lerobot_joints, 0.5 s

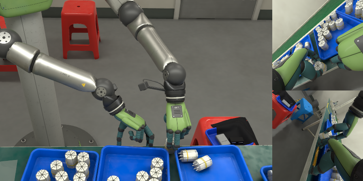R joints 58 -13 -84 33 34 -32 5, 667 146 16, 32 -20 -93, 58 81 3, 84, tips 15 -3 124, 24 96 126, 6 96 125, -10 40 66, -21 39 59. L joints 52 19 -38 41 54 -49 -24, 738 244 50, 0 1 -100, -91 42 0, 28, tips 15 -25 124, 24 -67 126, 5 -70 125, -10 -43 56, -22 -42 51. Camera 1277 -233 862, -65 40 -65, 51 86 3
{"right_j1.pos": 58.1, "right_j2.pos": -12.6, "right_j3.pos": -83.9, "right_j4.pos": 33.1, "right_j5.pos": 34.5, "right_j6.pos": -32.2, "right_j7.pos": 5.2, "right_grip.pos": 87, "right_thumb_x.pos": 14.7, "right_thumb_y.pos": -2.5, "right_thumb_z.pos": 124.4, "right_index_x.pos": 23.8, "right_index_y.pos": 96.3, "right_index_z.pos": 125.5, "right_middle_x.pos": 6.4, "right_middle_y.pos": 95.9, "right_middle_z.pos": 125.1, "right_ring_x.pos": -9.7, "right_ring_y.pos": 40.0, "right_ring_z.pos": 65.7, "right_little_x.pos": -21.3, "right_little_y.pos": 39.0, "right_little_z.pos": 59.3, "left_j1.pos": 52.2, "left_j2.pos": 19.4, "left_j3.pos": -38.0, "left_j4.pos": 40.7, "left_j5.pos": 54.1, "left_j6.pos": -48.6, "left_j7.pos": -23.5, "left_grip.pos": 30, "left_thumb_x.pos": 14.9, "left_thumb_y.pos": -24.8, "left_thumb_z.pos": 124.0, "left_index_x.pos": 23.8, "left_index_y.pos": -66.7, "left_index_z.pos": 125.6, "left_middle_x.pos": 5.3, "left_middle_y.pos": -69.7, "left_middle_z.pos": 125.3, "left_ring_x.pos": -10.2, "left_ring_y.pos": -42.7, "left_ring_z.pos": 55.9, "left_little_x.pos": -22.1, "left_little_y.pos": -41.9, "left_little_z.pos": 50.8}

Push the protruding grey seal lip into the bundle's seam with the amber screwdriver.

{"right_j1.pos": 58.4, "right_j2.pos": -10.8, "right_j3.pos": -83.7, "right_j4.pos": 34.3, "right_j5.pos": 41.2, "right_j6.pos": -31.0, "right_j7.pos": -3.8, "right_grip.pos": 87, "right_thumb_x.pos": 14.8, "right_thumb_y.pos": -2.1, "right_thumb_z.pos": 124.4, "right_index_x.pos": 23.9, "right_index_y.pos": 96.0, "right_index_z.pos": 125.5, "right_middle_x.pos": 6.3, "right_middle_y.pos": 95.8, "right_middle_z.pos": 125.1, "right_ring_x.pos": -9.8, "right_ring_y.pos": 40.0, "right_ring_z.pos": 65.8, "right_little_x.pos": -21.0, "right_little_y.pos": 39.0, "right_little_z.pos": 59.4, "left_j1.pos": 52.2, "left_j2.pos": 19.3, "left_j3.pos": -38.0, "left_j4.pos": 40.5, "left_j5.pos": 54.2, "left_j6.pos": -48.4, "left_j7.pos": -23.7, "left_grip.pos": 14, "left_thumb_x.pos": 17.3, "left_thumb_y.pos": -51.2, "left_thumb_z.pos": 115.2, "left_index_x.pos": 21.8, "left_index_y.pos": -52.4, "left_index_z.pos": 121.4, "left_middle_x.pos": 5.2, "left_middle_y.pos": -54.1, "left_middle_z.pos": 119.4, "left_ring_x.pos": -10.5, "left_ring_y.pos": -42.2, "left_ring_z.pos": 55.7, "left_little_x.pos": -21.7, "left_little_y.pos": -41.9, "left_little_z.pos": 50.7}
